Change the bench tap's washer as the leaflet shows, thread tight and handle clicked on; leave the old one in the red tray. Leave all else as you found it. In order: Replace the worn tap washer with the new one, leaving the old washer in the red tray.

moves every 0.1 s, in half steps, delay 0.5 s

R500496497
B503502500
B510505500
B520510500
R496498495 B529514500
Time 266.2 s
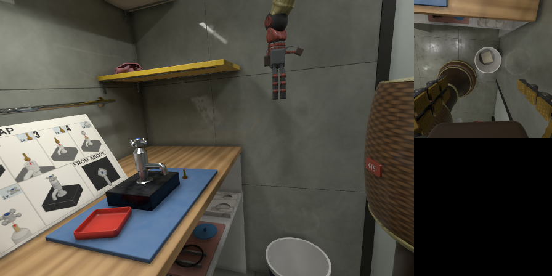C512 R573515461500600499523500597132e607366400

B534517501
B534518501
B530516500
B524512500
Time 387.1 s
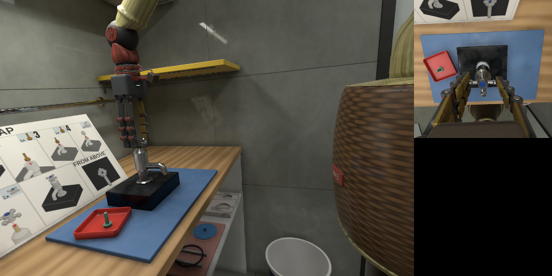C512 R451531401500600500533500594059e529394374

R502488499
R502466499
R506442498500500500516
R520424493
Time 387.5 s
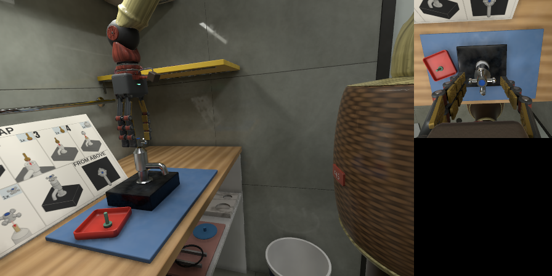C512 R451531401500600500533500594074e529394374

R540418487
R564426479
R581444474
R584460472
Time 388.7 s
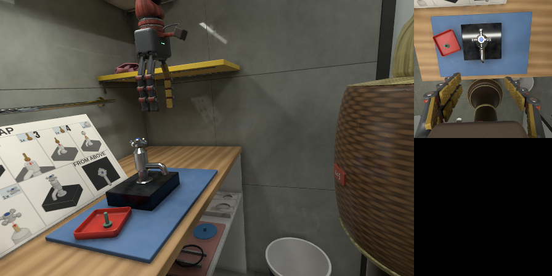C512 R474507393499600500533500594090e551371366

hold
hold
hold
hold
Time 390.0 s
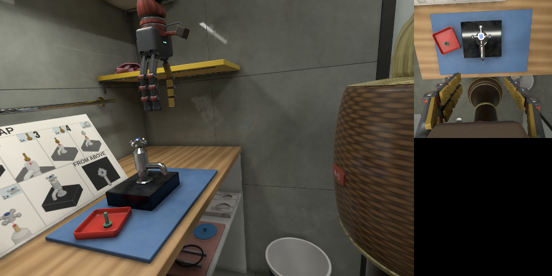C512 R474507393500600500533500594090e551370366

done
